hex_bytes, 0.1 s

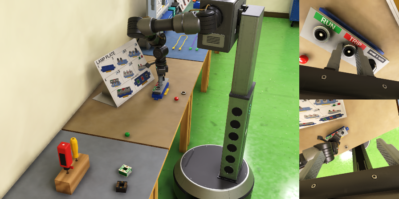R 50 664 2182, 0 100 0, 53 0 85, 110. L 62 1104 2018, 0 100 -1, -9 1 100, 29. Base. Camera 1166, 0 52 85, 100 0 0

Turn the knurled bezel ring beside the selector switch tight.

800800800800800800000800800800800800800A3F800800800
